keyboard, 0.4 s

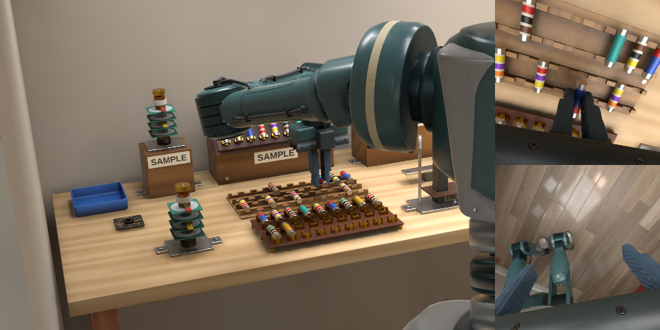R 755 360 1093, 0 100 0, 87 0 -49, 110. L 108 601 1563, 1 100 0, 94 0 33, 11. Base. Camera 648, -2 34 94, 100 7 0

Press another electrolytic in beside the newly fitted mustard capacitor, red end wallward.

L> a11 r9 s39 q38 x11
